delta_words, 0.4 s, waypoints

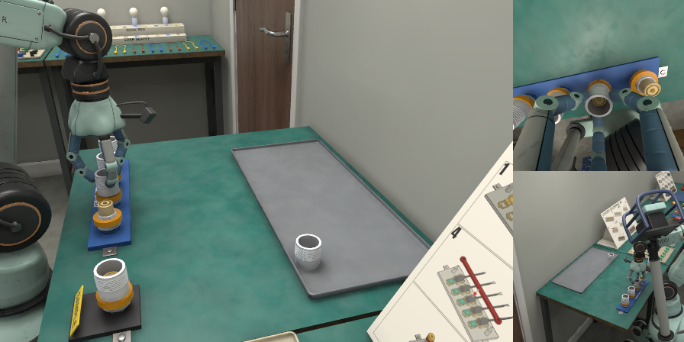R -279 367 691, -1 100 0, -45 0 -89, 33, tips 0 -24 146, 22 13 146, -21 12 146. Base. Camera 444, 0 46 89, 100 0 0

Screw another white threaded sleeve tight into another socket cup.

R right 0 ccw 2 open 2t500498500i502501500m498502500 B500500500
